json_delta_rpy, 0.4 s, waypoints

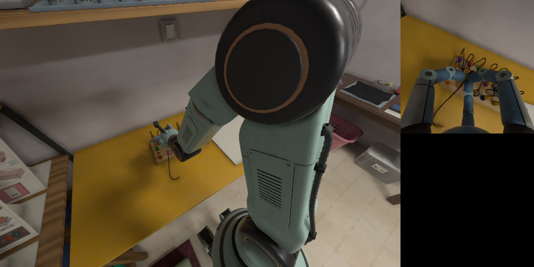R 485 82 222, 85 8 -52, -2 -98 -19, 4, tips 0 -12 131, 7 7 131, -5 6 132. Base. Head -34 49. Camera 38 166 713, 55 -37 -75, -56 -83 0

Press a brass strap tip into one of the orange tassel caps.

{"arm": {"position": {"x": 56.6, "y": -55.4, "z": -31.2}, "rotation": {"roll": -16.3, "pitch": -20.4, "yaw": 3.5}, "grip": 0.00, "thumb": {"thumb_x": 0.0, "thumb_y": 11.9, "thumb_z": -7.8}, "index": {"index_x": -13.9, "index_y": -10.4, "index_z": -13.0}, "middle": {"middle_x": 12.2, "middle_y": -10.5, "middle_z": -13.1}}, "base": {"forward": -0.1, "left": 0.1, "turn_left": 0.0}, "head": {"pan": 0.1, "tilt": 0.0}}
